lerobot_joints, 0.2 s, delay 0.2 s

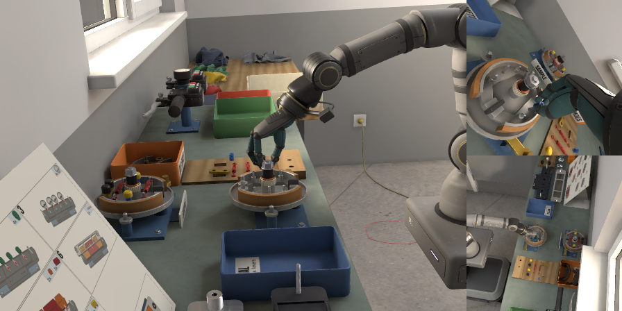R joints 31 3 42 106 -12 32 7, 522 76 86, 7 -7 -99, 98 17 6, 5, tips 12 30 105, 20 46 105, 5 50 106. Torso joints 411. Base. Camera 569 1071 463, 2 -94 -34, -100 0 -5
{"j1.pos": 30.6, "j2.pos": 3.5, "j3.pos": 41.6, "j4.pos": 105.5, "j5.pos": -12.2, "j6.pos": 31.9, "j7.pos": 6.8, "grip.pos": 7, "thumb_x.pos": 12.4, "thumb_y.pos": 29.8, "thumb_z.pos": 104.7, "index_x.pos": 20.4, "index_y.pos": 45.8, "index_z.pos": 105.3, "middle_x.pos": 5.3, "middle_y.pos": 49.6, "middle_z.pos": 105.6, "t1.pos": 410.9, "forward.pos": 0.0, "left.pos": 0.0, "turn_left.pos": 0.0}

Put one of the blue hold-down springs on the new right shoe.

{"j1.pos": 30.2, "j2.pos": 4.2, "j3.pos": 41.3, "j4.pos": 107.0, "j5.pos": -13.9, "j6.pos": 29.9, "j7.pos": 8.3, "grip.pos": 0, "thumb_x.pos": 11.4, "thumb_y.pos": 34.8, "thumb_z.pos": 102.7, "index_x.pos": 19.3, "index_y.pos": 45.8, "index_z.pos": 105.4, "middle_x.pos": 5.6, "middle_y.pos": 45.7, "middle_z.pos": 103.8, "t1.pos": 410.9, "forward.pos": 0.0, "left.pos": 0.0, "turn_left.pos": 0.0}
